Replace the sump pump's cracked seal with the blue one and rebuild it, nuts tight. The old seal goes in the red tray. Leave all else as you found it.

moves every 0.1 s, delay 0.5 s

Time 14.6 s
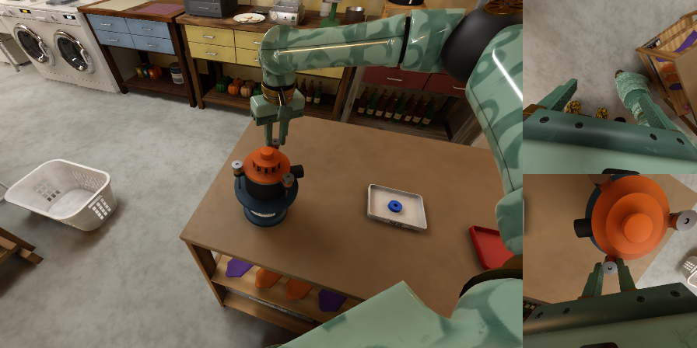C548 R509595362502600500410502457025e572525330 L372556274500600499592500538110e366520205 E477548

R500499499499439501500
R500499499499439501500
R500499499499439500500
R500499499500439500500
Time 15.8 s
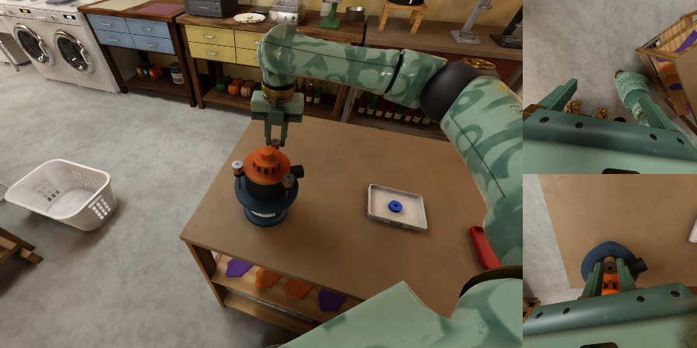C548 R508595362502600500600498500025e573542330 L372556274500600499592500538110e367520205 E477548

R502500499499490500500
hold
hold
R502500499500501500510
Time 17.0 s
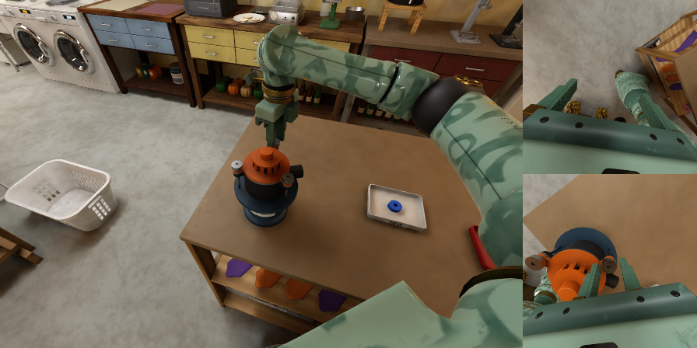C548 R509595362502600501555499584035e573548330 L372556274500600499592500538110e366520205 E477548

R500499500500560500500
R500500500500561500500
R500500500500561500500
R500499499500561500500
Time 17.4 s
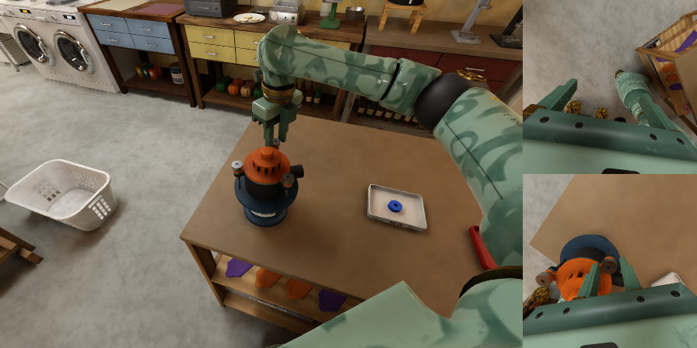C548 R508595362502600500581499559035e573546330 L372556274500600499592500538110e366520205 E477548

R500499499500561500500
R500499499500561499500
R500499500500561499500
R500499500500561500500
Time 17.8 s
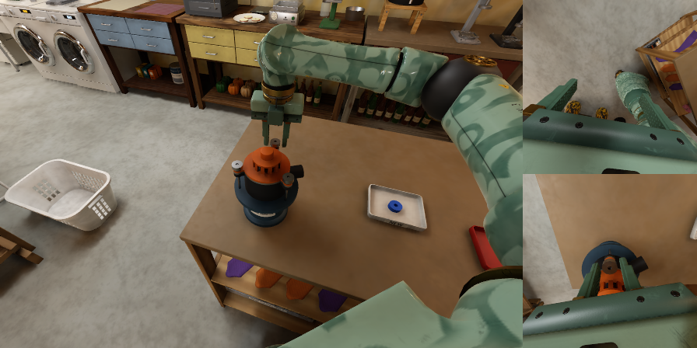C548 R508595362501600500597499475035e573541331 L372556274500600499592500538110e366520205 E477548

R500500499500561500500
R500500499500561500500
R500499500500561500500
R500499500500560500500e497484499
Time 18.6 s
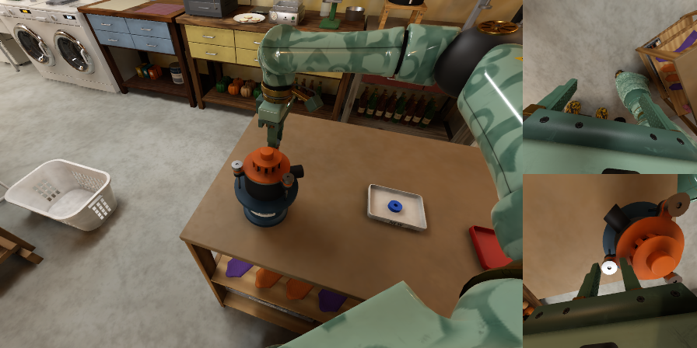C548 R508595362501600500453501412035e573531331 L372556274500600499592500538110e366520205 E477548

R500499500500561500500
R500499499500560500500
R500499499500555500500e491484498
R500499499500546500477
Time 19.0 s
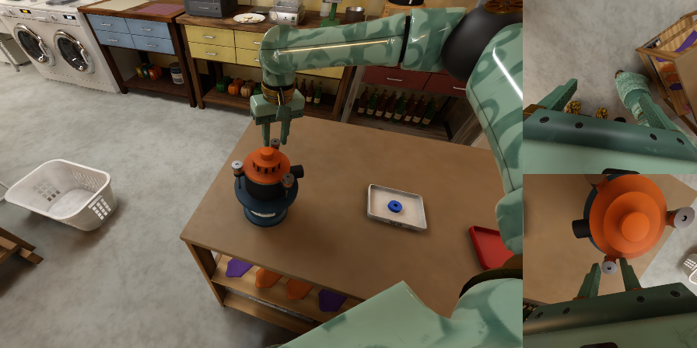C548 R508595362501600500402501481035e572525330 L372556274500600499592500538110e366520205 E477548

R500499500500527500500
R500499500500510500500
hold
R500500500500496500500
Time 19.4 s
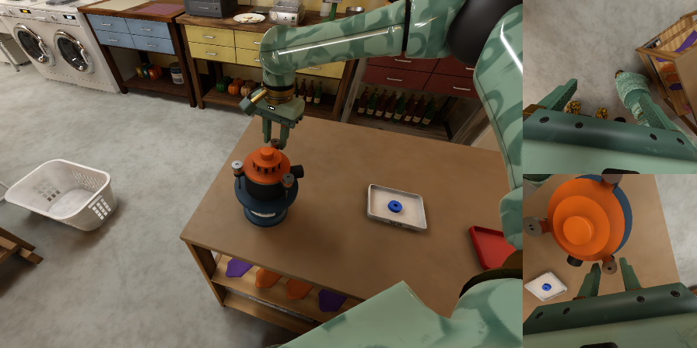C548 R508595362501600500423501564035e570519329 L372556274500600499592500538110e366520205 E477548

R500499500500480500500
R500499500500463500500
R500499500500450500500
R500499500500443500500
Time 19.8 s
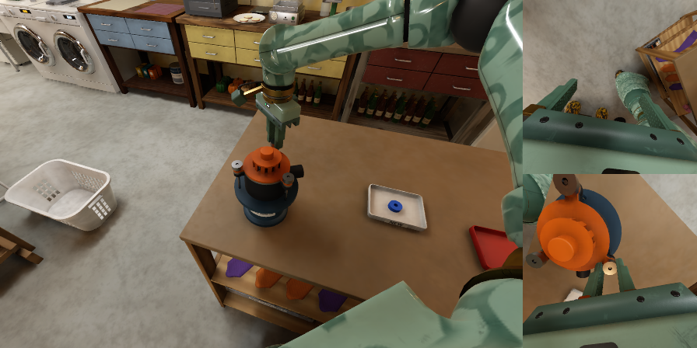C548 R508595362501600500449500586023e568515329 L372556274500600500592500538110e366520205 E477548

R500499500500439500500
R500499500500438500500
R500499500500438500500
R499499500500438500500e503512501
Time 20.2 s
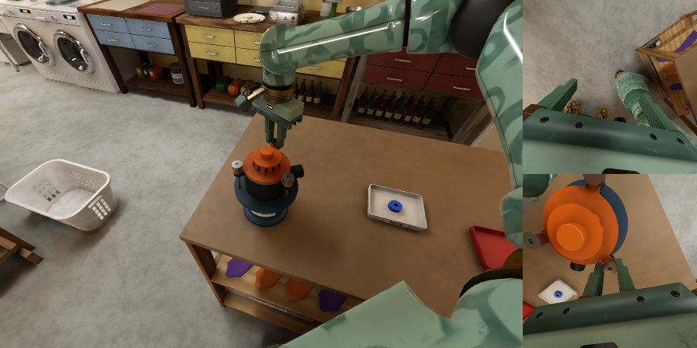C548 R508595362501600500421501562023e569517329 L372556274500600499592500538110e366520205 E477548

R499499500500439500500
R499499500499438500500
R499499500499438500500
R499499500500439501500
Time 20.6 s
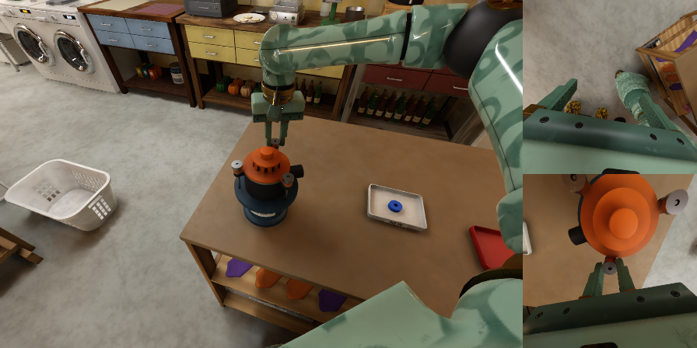C548 R508595362501600500402501479023e571524330 L372556274500600499592500538110e366520205 E477548

R499499500500439501500
R499499499500438501500
R499499499499438501500
R499499499499438500500e500510500
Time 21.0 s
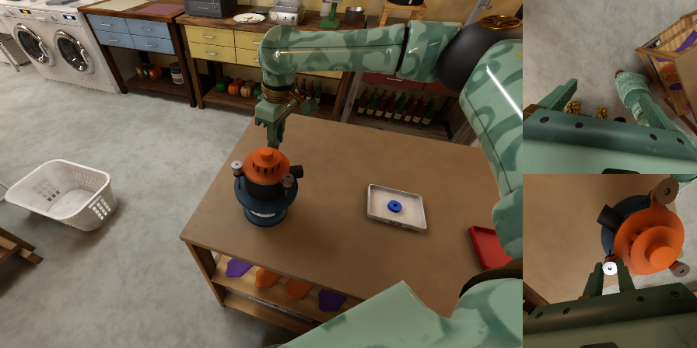C548 R508595362502600500456501410023e572529330 L372556274500600499592500538110e366520205 E477548

R499499499499438500500
R499499498499439500500
R499499498499439500500
R500499498499439500500
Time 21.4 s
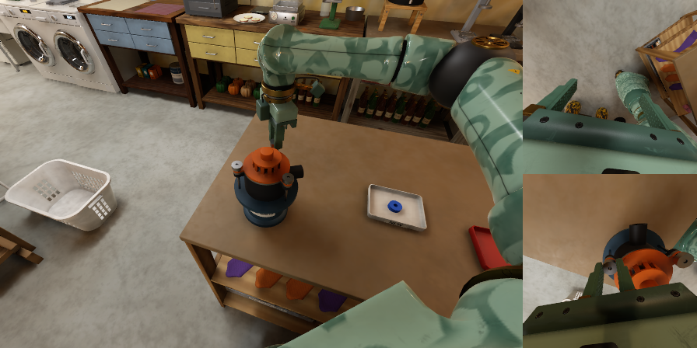C548 R509595362502600500543500410023e573535330 L372556274500600499592500538110e366520205 E477548

R500499498499439500500
R500499498499439500500
R500499498499444500500
R501499498499454500511
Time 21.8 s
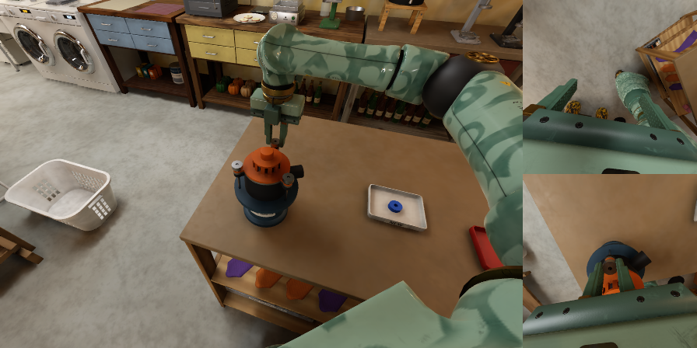C548 R508595362502600500597498477023e573540330 L372556274500600499592500538110e366520205 E477548

R501499498499472500500
hold
hold
hold
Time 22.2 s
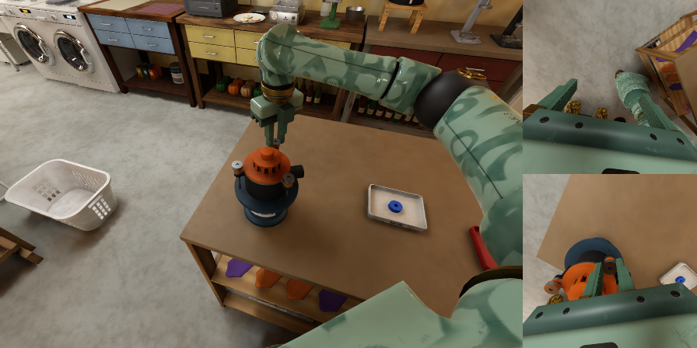C548 R508595362502600501579498561023e573546330 L372556274500600499592500538110e366520205 E477548

R500500500
hold
hold
R500500500500519500500
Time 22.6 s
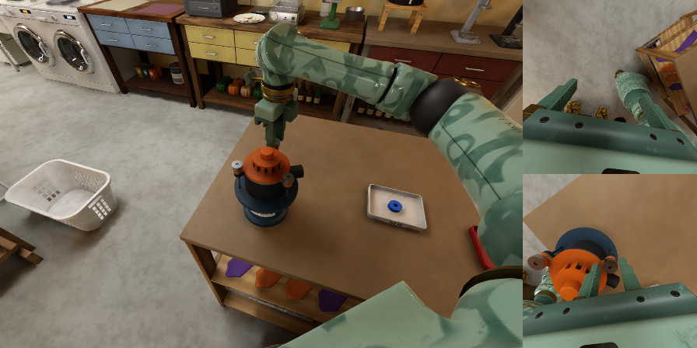C548 R508594362502600500554499584034e572549330 L372556274500600500592500538110e366520205 E477548

R500500500500538500500
R501499500501551500500
R501499499501558500500
R500499499500561500500
R500499499500561500500
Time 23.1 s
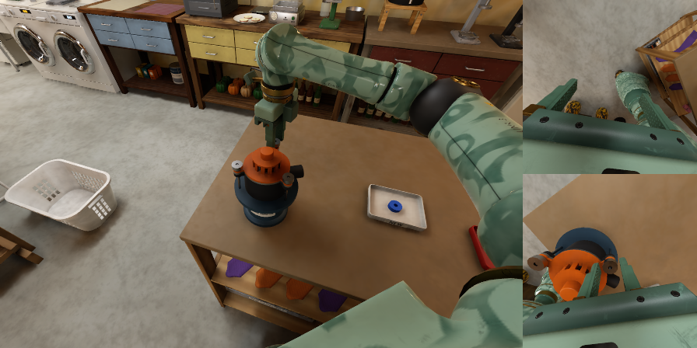C548 R508595362502600500555499584034e572549330 L372556274500600499592500538110e366520205 E477548

R500500500500561500500
R500500500500561500500
R500499500500561500500
R500499499500561500500
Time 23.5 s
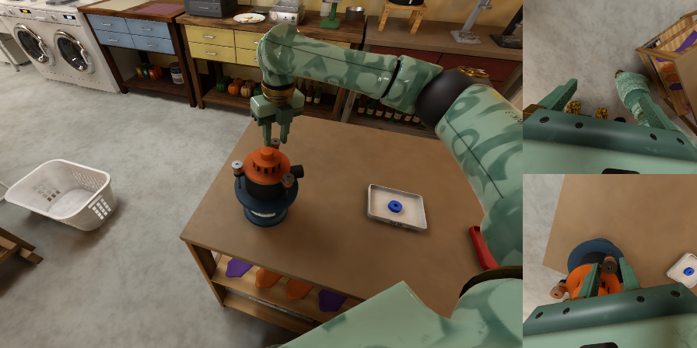C548 R508595362502600500595498530034e573544330 L372556274500600499592500538110e366520205 E477548

R500499499500561499500e499485500
R500499500500560499500
R500499500500560500500
R500500499500561500500
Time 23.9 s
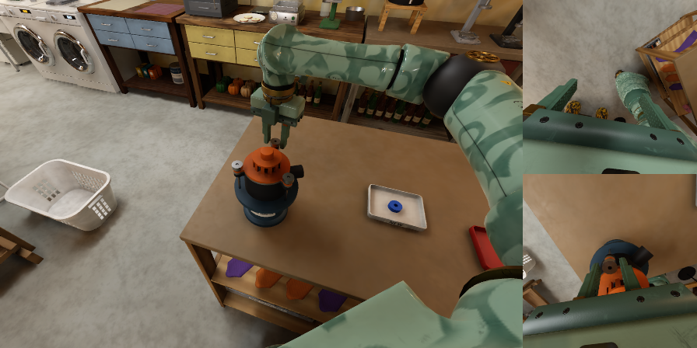C548 R508595362501600500583499444034e573539331 L372556274500600499592500538110e366520205 E477548

R501500499500561500500
R500499500500561500500
R500499500500561500500e496484499
R500499499500561500500
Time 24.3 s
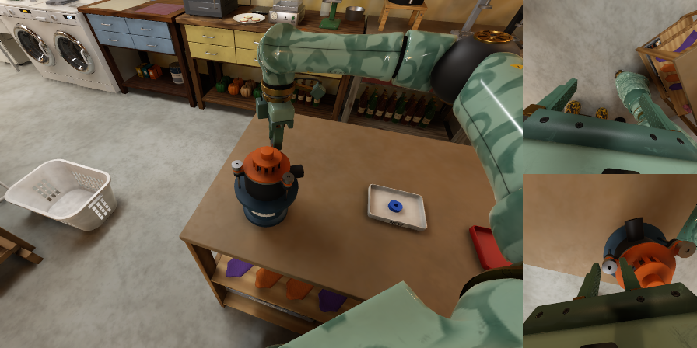C548 R508594362502600500508500400034e573533331 L372555274500600499592500538110e366520205 E477548

R500499499500561500500
R500500500500561500500
R500500500500561500500
R500499500500560500500
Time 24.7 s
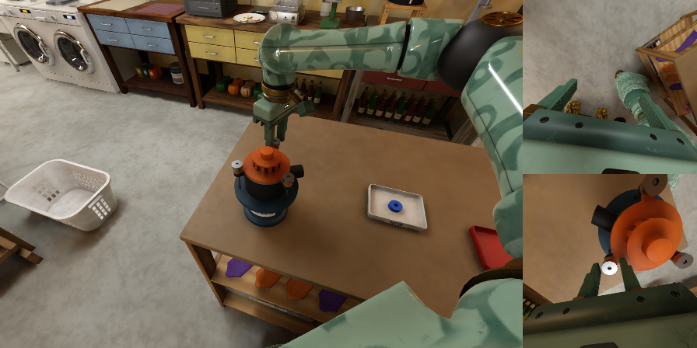C548 R508594362501600500427501432034e572528330 L372555274500600499592500538110e366520205 E477548

R500499499500554500500
R500499499500546500478
R501499500500527500500e496490498
R500499500500510500500
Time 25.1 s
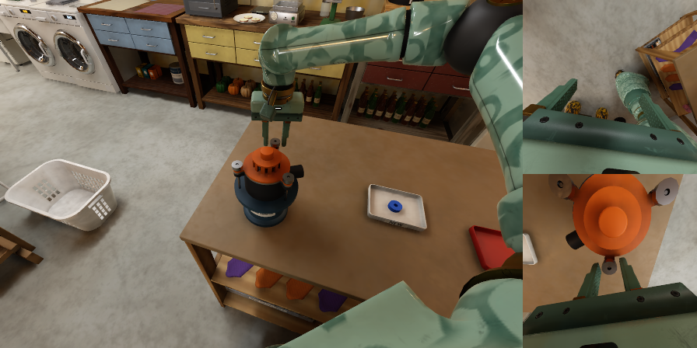C548 R508595362501600500401501515034e571522330 L372556274500600499592500538110e366520205 E477548

hold
R501499500500497500500
R501499500500481500500
R501499500500463500500
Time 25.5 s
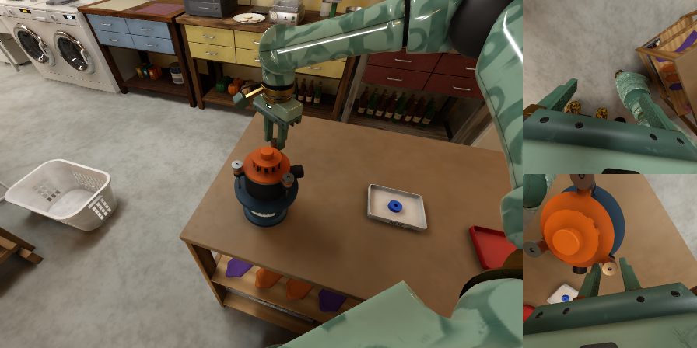C548 R508595362501600500441501581025e568516329 L372556274500600499592500538110e366520205 E477548

R501499500500449500500
R500499500500442500500
R500499501500439500500
R500499501500438500500
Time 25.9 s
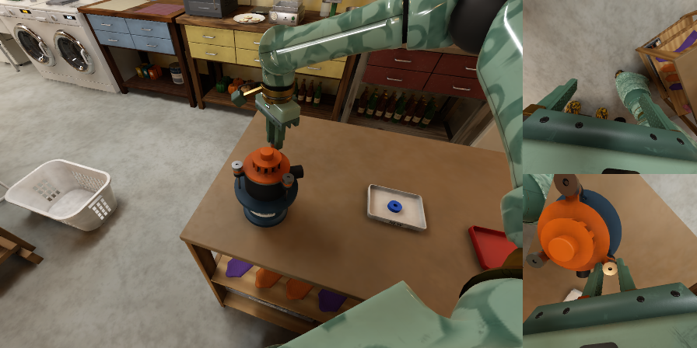C548 R508595362501600500448500585025e568515329 L372556274500600499592500538110e366520205 E477548

R500499501500439500500
R499499501500439501500
R499499501500439501500e503512501
R499499501500439501500
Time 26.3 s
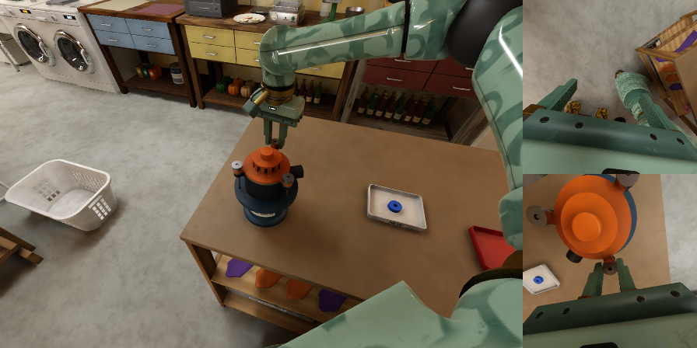C548 R508595362501600500406501534025e570521330 L372556274500600500592500538110e366520205 E477548

R499499500500438501500
R498499500500438501500
R498499500499439501500
R498499499499439501500
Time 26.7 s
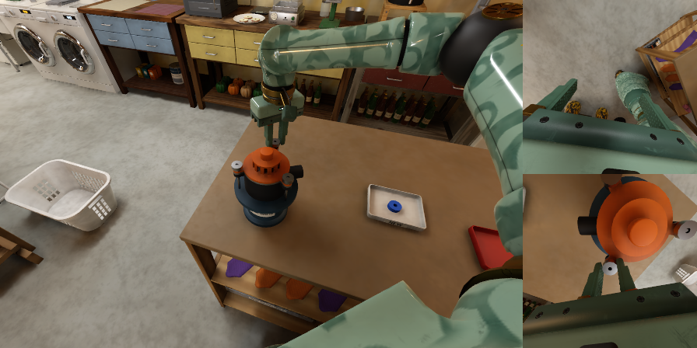C548 R508595362502600500415502448025e572527330 L372556274500600500592500538110e366520205 E477548

R498499499499438501500
R498499499499438501500
R499499498500439501500e500510500
R499499498500439501500
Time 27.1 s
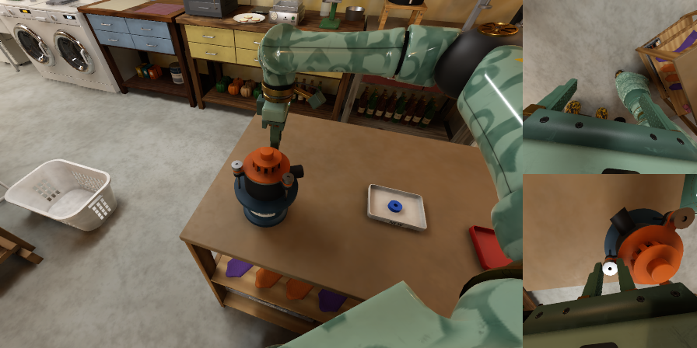C548 R509595362502600500488501401025e573532330 L372556274500600499592500538110e366520205 E477548

R499499498499438500500
R499499498499438500500
R500499498499438500500
R500499498499439500500
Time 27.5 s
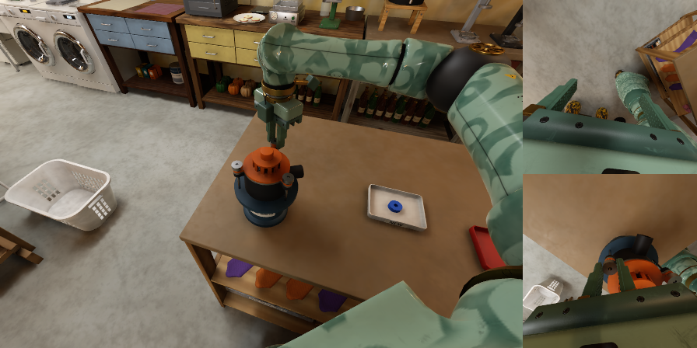C548 R509595362502600500570499429025e573538331 L372556274500600499592500538110e366520205 E477548

R500499498499445500500
R501499498499454501510
R501499498500472501500
R501499498500490500500
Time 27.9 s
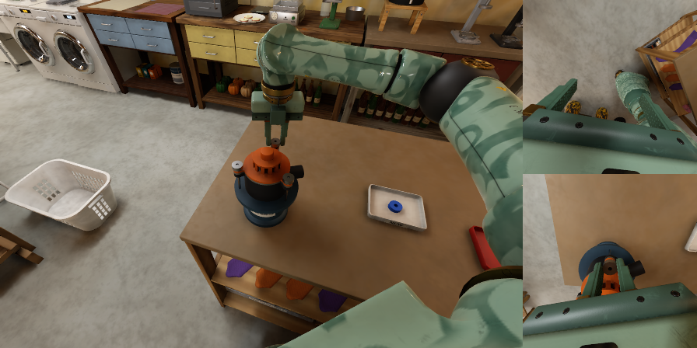C548 R508595362502600500599498511025e573543330 L372556274500600499592500538110e366520205 E477548

hold
R500500500
hold
hold
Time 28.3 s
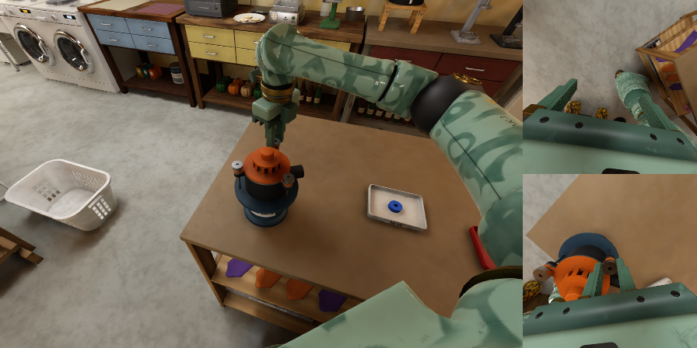C548 R508595362501600500562499579030e572548330 L372556274500600499592500538110e367520205 E477548

hold
R500500500500519500500
R500500500500538500500
R500499499500551500500
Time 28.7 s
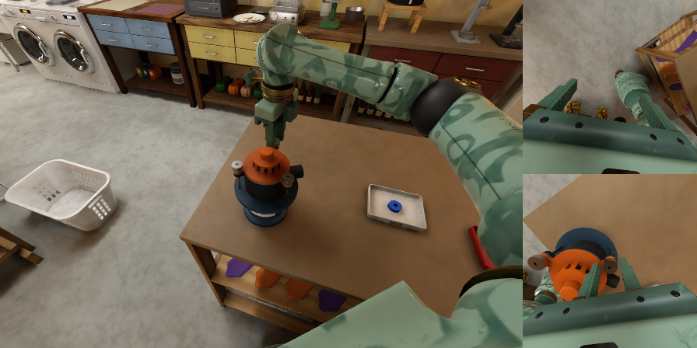C548 R508595362501600500554499584035e572548330 L372556274500600499592500538110e366520205 E477548

R500499499500558500500
R500499499500561500500
R500499500500561500500
R500499500500561499500
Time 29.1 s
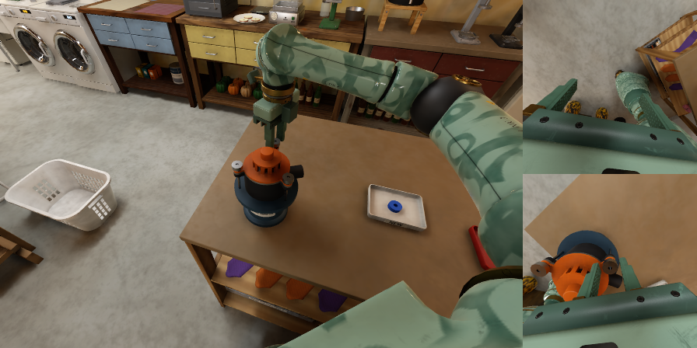C548 R508595362501600500569499572035e572548330 L372556274500600499592500538110e366520205 E477548

R500499499500561499500
R500499499500561500500
R501500500501561500500
R501500500500561500500
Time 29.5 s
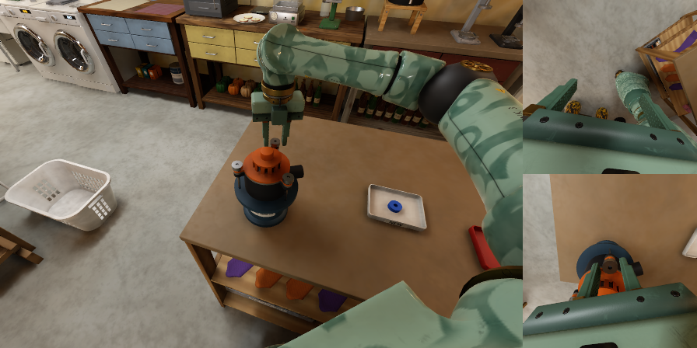C548 R508595362501600500600499497035e573543331 L372556274500600499592500538110e366520205 E477548

R500499500500561500500
R500499500500560499500
R500499499500560499500e496484500
R500499499500561500500
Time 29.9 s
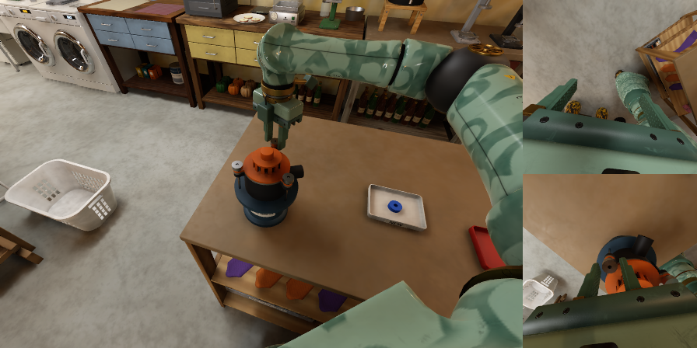C548 R508595362501600500559499420035e573538331 L372556274500600499592500538110e366520205 E477548

R500499499500561500500
R500500500500561500500
R500500500500561500500
R500499499500561500500
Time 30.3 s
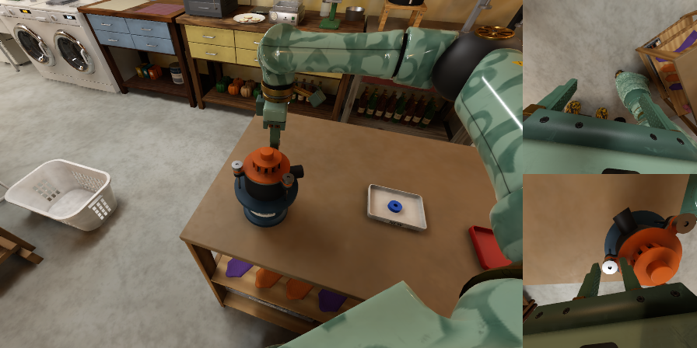C548 R508595362502600500475501403035e573532331 L372556274500600499592500538110e366520205 E477548

R500499499500561500500
R500499499500561500500e493483498
R500499500500560500500
R500499500501554500500
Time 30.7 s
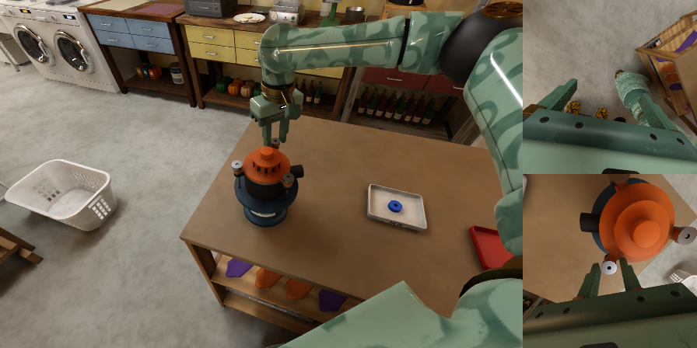C548 R508595362502600500408501460035e572526330 L372556274500600499592500538110e366520205 E477548

R501500500501546500478
R501500500500528500500
hold
hold
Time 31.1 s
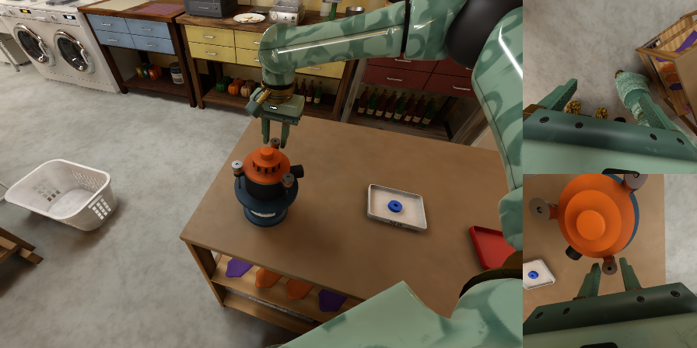C548 R508594362501600500412501547035e570520329 L372556274500600499592500538110e366520205 E477548

R500499500500497500500
R500499500500482500500
R500499500500466500500
R500499500500453500500
